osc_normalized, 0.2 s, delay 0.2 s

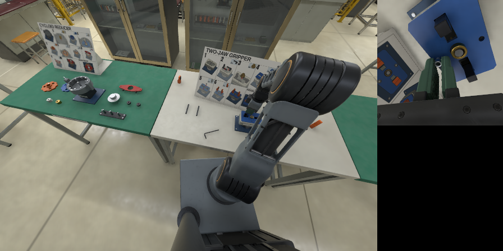R 419 -203 98, 1 -1 -100, -81 59 -1, 9. Base. Camera 8 163 661, 51 -3 -86, -5 -100 0

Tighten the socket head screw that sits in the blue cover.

[0.011, -0.039, 0.001, -0.001, 0.000, -0.703, 1.00, 0.000, 0.000, 0.000]
